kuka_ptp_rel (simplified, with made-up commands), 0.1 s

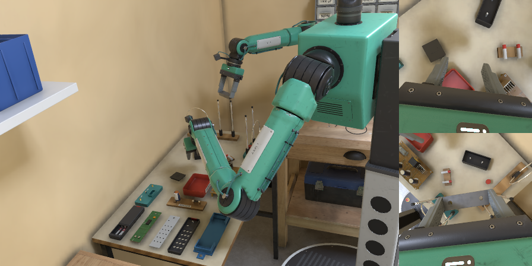R joints 78 38 -82 105 -97 68 -4, 595 -71 277, 14 39 -91, 94 -35 -1, 80. L joints 15 38 -29 114 -140 71 2, 561 211 114, 45 -32 -83, -59 -81 0, 62. Torso joints 757. Base. Camera -338 1208 887, 59 -67 -45, -78 -61 -11

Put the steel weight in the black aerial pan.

R: PTP_REL {A1 -0.04, A2 -3.50, A3 -0.24, A4 -3.38, A5 -1.73, A6 -0.38, A7 2.98}
R: GRIP(69.5)
